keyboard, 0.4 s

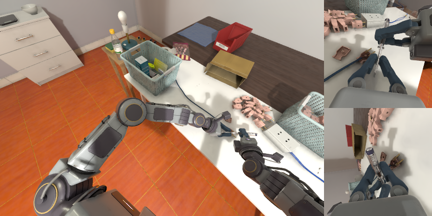R 359 474 144, 32 45 83, 25 81 -53, 7. L 306 494 154, 91 38 -19, -21 0 -98, 4. Base. Camera 559, 0 87 50, 100 0 0

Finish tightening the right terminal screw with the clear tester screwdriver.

R> x7 L> z36
